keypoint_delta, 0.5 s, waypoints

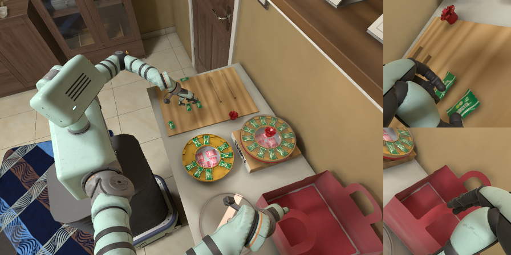R 177 697 140, 0 100 0, 90 0 43, 81, tips 13 -10 103, 18 89 104, 3 90 105. L -62 917 741, 2 100 0, -99 2 -11, 22, tips 13 -15 90, 13 -64 91, 5 -37 62. Base. Camera 955, -4 84 55, 100 5 0

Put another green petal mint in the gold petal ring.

R500500500500500500500500500i500500500 L501530499504500500495500499t501496500i500504500m500500500 B500500500
